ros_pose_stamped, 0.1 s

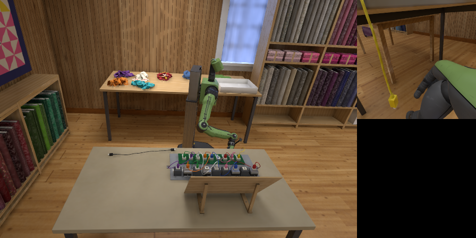R 324 -592 655, 42 -46 -78, -69 -72 5, 15, tips 15 26 124, 15 68 126, 6 43 74, -10 40 66. Base. Camera 68 -2080 1801, -13 87 -47, 98 18 6
pose: {position: {x: 0.3239, y: -0.5917, z: 0.6551}, orientation: {x: 0.879, y: -0.343, z: 0.298, w: 0.147}}
gripper: {position: 0.0149}
thumb: {thumb_x: 0.0150, thumb_y: 0.0258, thumb_z: 0.1242}
index: {index_x: 0.0149, index_y: 0.0680, index_z: 0.1256}
middle: {middle_x: 0.0061, middle_y: 0.0433, middle_z: 0.0742}
ring: {ring_x: -0.0101, ring_y: 0.0403, ring_z: 0.0661}
base: {forward: 0.0000, left: 0.0000, turn_left: 0.000}

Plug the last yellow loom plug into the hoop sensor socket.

pose: {position: {x: 0.3340, y: -0.6004, z: 0.6569}, orientation: {x: 0.889, y: -0.315, z: 0.301, w: 0.142}}
gripper: {position: 0.0152}
thumb: {thumb_x: 0.0151, thumb_y: 0.0259, thumb_z: 0.1245}
index: {index_x: 0.0148, index_y: 0.0676, index_z: 0.1255}
middle: {middle_x: 0.0057, middle_y: 0.0435, middle_z: 0.0737}
ring: {ring_x: -0.0101, ring_y: 0.0397, ring_z: 0.0662}
